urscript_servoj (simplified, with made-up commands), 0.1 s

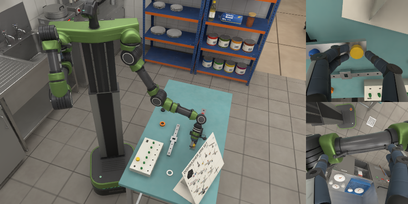R joints -4 81 129 -3 110 2, 253 -201 1659, 0 0 -100, 100 0 0, 126, tips 0 -75 146, 12 74 147, -12 74 147. L joints 59 27 53 39 -89 77, 408 639 951, -1 0 -100, 77 -64 -1, 34, tips 0 26 146, 12 -25 147, -12 -25 146. Torso joints 844. Base. Camera 1488 93 2451, -72 15 -68, 17 98 3
right: servoj([-0.0728, 1.4170, 2.2428, -0.0494, 1.9263, 0.0388])
right: rq_move(0)
right: set_thumb([0.000, -0.075, 0.146])
right: set_index([0.012, 0.074, 0.147])
right: set_middle([-0.012, 0.074, 0.147])
left: servoj([1.0361, 0.4744, 0.9330, 0.6778, -1.5450, 1.3515])
left: rq_move(187)
left: set_thumb([0.000, 0.026, 0.146])
left: set_index([0.012, -0.025, 0.147])
left: set_middle([-0.012, -0.025, 0.146])
set_torso([0.844])
set_base([0.000, 0.000, 0.0000])

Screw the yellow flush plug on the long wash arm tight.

right: servoj([-0.0734, 1.4154, 2.2413, -0.0502, 1.9293, 0.0387])
left: servoj([1.0212, 0.3176, 1.1734, 0.6461, -1.1864, 1.9255])
left: rq_move(188)
left: set_index([0.012, -0.025, 0.146])
left: set_middle([-0.012, -0.024, 0.146])
set_base([0.000, 0.000, 0.0001])
